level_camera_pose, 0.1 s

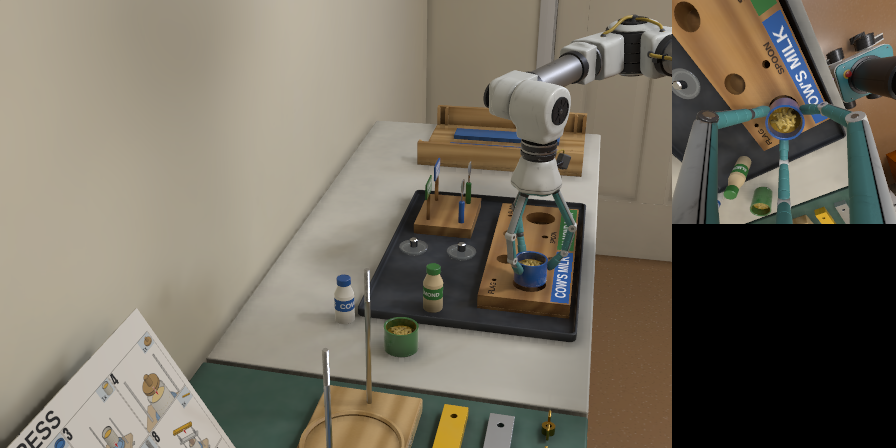R 324 758 1382, 0 100 0, 24 0 -97, 51, tips 0 -30 198, 29 16 199, -28 16 198. Base. Camera 836, -1 44 90, 100 3 0
R581689595500600500524500403051t500500500i500500500m500500500 B500500500

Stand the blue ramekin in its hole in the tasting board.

R581691596500600499524499403036t500517496i474486491m526485492
